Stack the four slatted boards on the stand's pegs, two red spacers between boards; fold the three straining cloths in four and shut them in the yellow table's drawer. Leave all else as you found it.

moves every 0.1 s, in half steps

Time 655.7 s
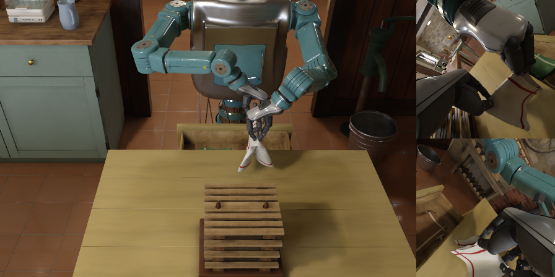C538 R537705535501598480600500501000t516540623i517554624m506545563e447667570 L537705511500599487600500501000t516460623i518445624m507455563e592680572

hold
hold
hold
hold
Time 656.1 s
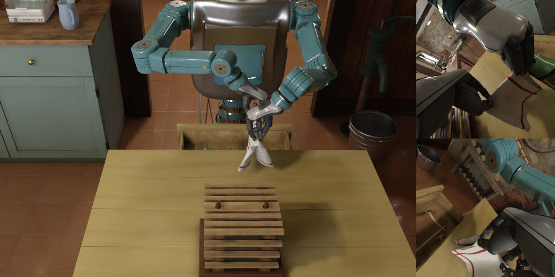C538 R537705535501598480600500501000t516540623i517554624m506545563e447667570 L537705511500599487600500501000t516460623i518445624m507455563e592680572

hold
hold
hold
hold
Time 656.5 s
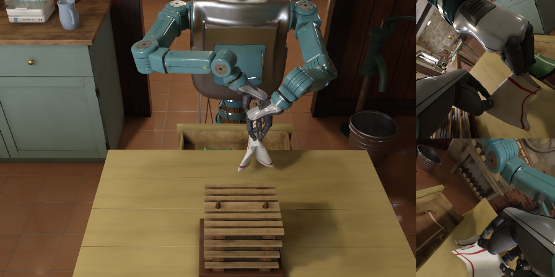C538 R537705535501598480600500501000t516540623i517554624m506545563e447667570 L537705511500599487600500501000t516460623i518445624m507455563e592680572

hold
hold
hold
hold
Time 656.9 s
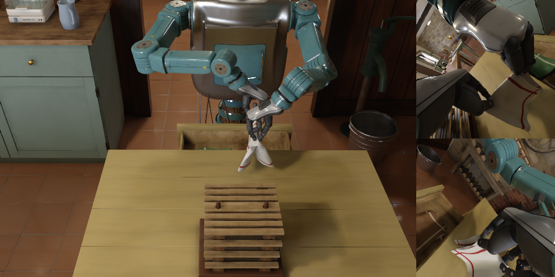C538 R537705535501598480600500501000t516540623i517554624m506545563e447667570 L537705511500599487600500501000t516460623i518445624m507455563e592680572

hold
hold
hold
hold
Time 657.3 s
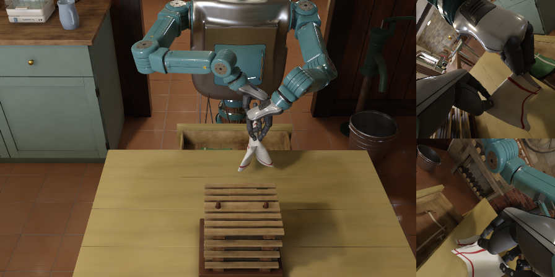C538 R537705535501598480600500501000t516540623i517554624m506545563e447667570 L537705511500599487600500501000t516460623i518445624m507455563e592680572

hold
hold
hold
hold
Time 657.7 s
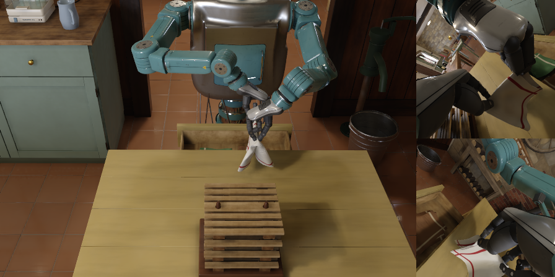C538 R537705535501598480600500501000t516540623i517554624m506545563e447667570 L537705511500599487600500501000t516460623i518445624m507455563e592680572

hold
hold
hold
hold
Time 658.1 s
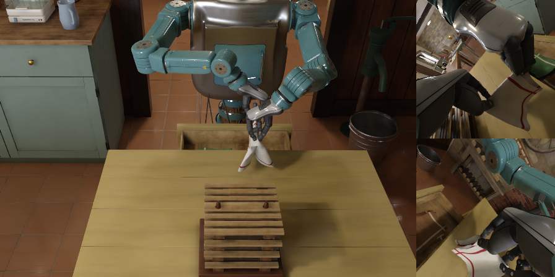C538 R537705535501598480600500501000t516540623i517554624m506545563e447667570 L537705511500599487600500501000t516460623i518445624m507455563e592680572

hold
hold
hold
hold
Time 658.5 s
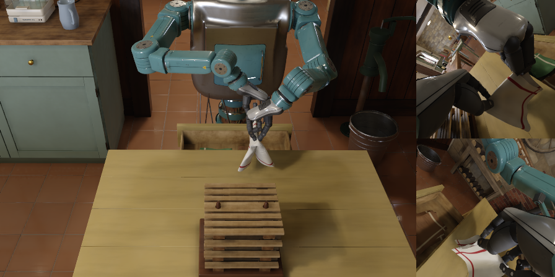C538 R537705535501598480600500501000t516540623i517554624m506545563e447667570 L537705511500599487600500501000t516460623i518445624m507455563e592680572

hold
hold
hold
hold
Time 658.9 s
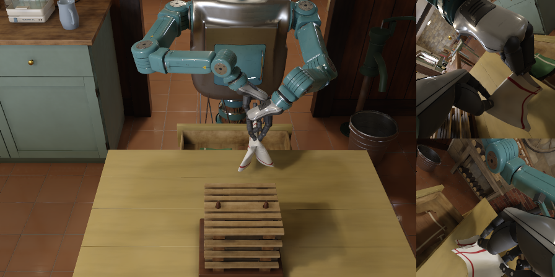C538 R537705535501598480600500501000t516540623i517554624m506545563e447667570 L537705511500599487600500501000t516460623i518445624m507455563e592680572

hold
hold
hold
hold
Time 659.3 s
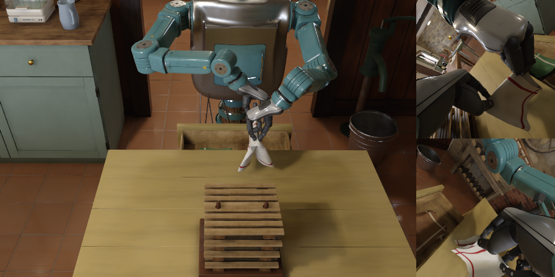C538 R537705535501598480600500501000t516540623i517554624m506545563e447667570 L537705511500599487600500501000t516460623i518445624m507455563e592680572

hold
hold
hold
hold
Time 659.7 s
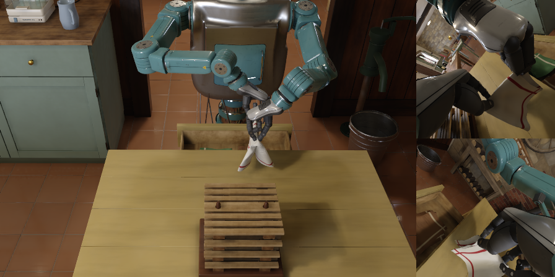C538 R537705535501598480600500501000t516540623i517554624m506545563e447667570 L537705511500599487600500501000t516460623i518445624m507455563e592680572

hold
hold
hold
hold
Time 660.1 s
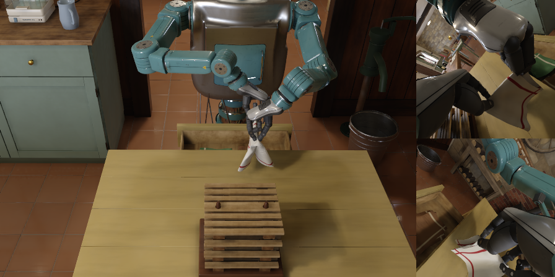C538 R537705535501598480600500501000t516540623i517554624m506545563e447667570 L537705511500599487600500501000t516460623i518445624m507455563e592680572

R497498512 L498498510
R495496524 L495498524
R492496536502500501500 L491496537
R488496545 L488496545
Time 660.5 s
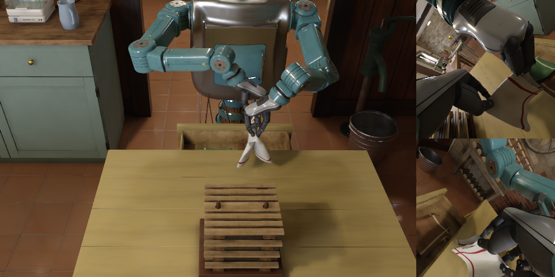C538 R535704541500598480600500501000t516540623i517554624m506545563e445667571 L536704517500599487600500501000t516460623i518445624m507455563e595684573

R485496548e470490509 L485496548
R481496546502500501500t500506498i500494498 L482496549
R479496545504500500500t500507498i501493498 L478498547
R477498545t501509497i502491497 L477500545e508512506
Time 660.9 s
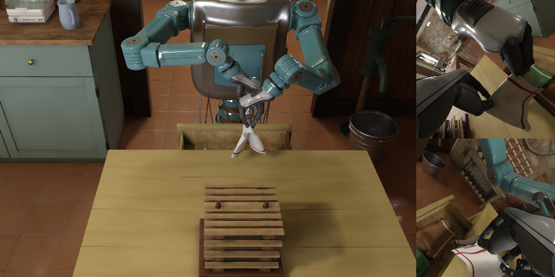C538 R531703552501598481600500501000t516540623i517554624m506545563e438665573 L531704527501599487600500501000t516460623i518445624m507455563e597689576

R475500544t501511496i502489496 L478500543e514504503
R476500542504500502500t501513495i502487495 L476498542e514498502
R474500541t501514495i502487494 L474500543502500501500e506502500
R472500542504500500500t501512496i502489496 L472502542
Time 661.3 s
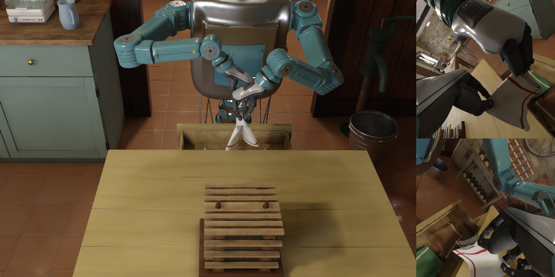C538 R526703561500599483600500501000t516540623i518553624m506545563e432665576 L526704537501599488600500501000t516460623i518445624m507455563e600689576

R467502543t501510497i501491497 L466504545
R465504544504500500500t501512496i501489496 L463504543503500499500
R461506542t500511496i500490496 L461504542
R459506537504498502500t500513495i501488495 L460506540502500501500
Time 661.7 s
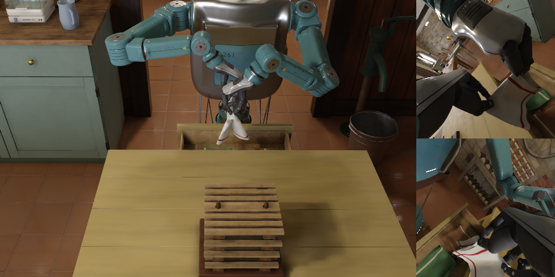C538 R517704570501599485600499501000t516540623i517553624m506545563e423666581 L518705546501599488600499501000t516460623i518445624m507455563e597692576

R457508532506498502500t500511496i501490496 L458508534
R457508526506500500500t501509497i502491497 L456508527502500501500
R456508517t501506498i501495498 L454508518
R453506509 L453508509
